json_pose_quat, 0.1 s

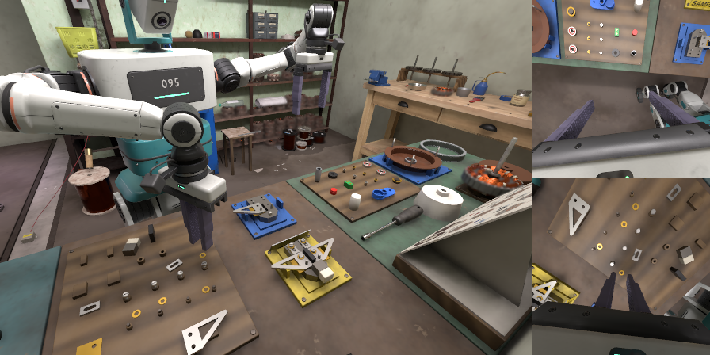R 460 -119 48, 0 0 -100, -96 -29 0, 25. L 315 401 219, 0 0 -100, 0 -100 0, 128. Base. Camera 832 -282 444, -62 59 -52, 68 74 2
{"right": {"position": [0.460, -0.119, 0.048], "rotation": [0.000, 0.802, -0.597, 0.001], "gripper": 0.025}, "left": {"position": [0.315, 0.401, 0.219], "rotation": [0.000, 1.000, 0.000, 0.000], "gripper": 0.128}, "base": [0.000, 0.000, 0.000]}

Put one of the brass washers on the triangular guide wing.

{"right": {"position": [0.460, -0.119, 0.045]}}
